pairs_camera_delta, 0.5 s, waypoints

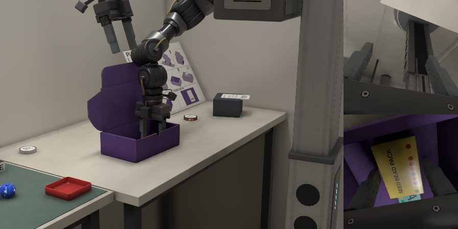R -64 80 1738, -1 97 25, 81 15 -57, 64. L -125 -179 1372, 28 95 11, 43 -22 88, 80. Base. Camera 540, 0 -97 -25

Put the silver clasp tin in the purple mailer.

R: position x=+10 y=-100 z=-18 rotation rx=+0.0 ry=-9.1 rz=-2.6 | L: position x=+0 y=-1 z=+0 rotation rx=+0.0 ry=+0.0 rz=+0.1 | base forward=+0 left=+0 turn_left=+0.0
